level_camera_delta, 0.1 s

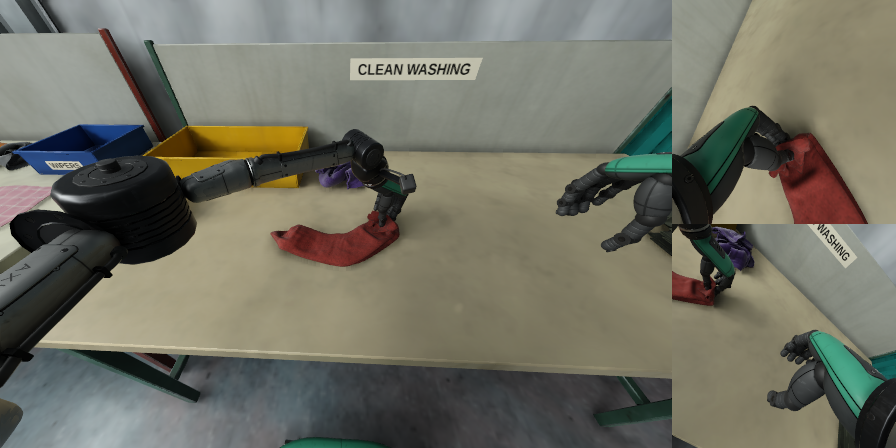R 376 233 245, -1 100 0, -5 0 100, 59, tips 15 10 124, 21 84 126, 4 84 126, -12 85 122, -28 87 109. L 122 381 419, -8 99 -7, -82 -10 -57, 2, tips 14 -36 126, 22 -53 126, 3 -54 126, -13 -48 122, -28 -49 109. Base. Head 3 32. Camera 1234, -1 68 73, 100 1 0

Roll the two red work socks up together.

R500500500500500500499t500500500i500500500m500500500r500500500 L499500498507500490498t503476491i498514495m501507496r500500500l500500500 B500500500
